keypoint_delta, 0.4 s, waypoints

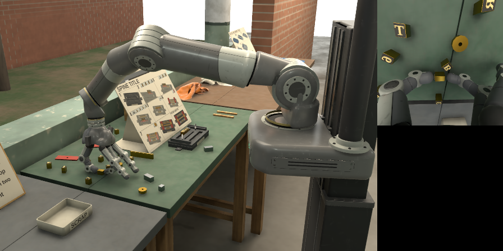R -316 657 1269, 5 99 -13, 93 -9 -36, 28, tips 0 -27 158, 30 124 157, 0 25 160, -30 123 159. Base. Camera 1462, 0 35 94, 100 0 0

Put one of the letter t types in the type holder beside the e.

R500501500508499497491500504t500504500i500500500m500496500r500503498
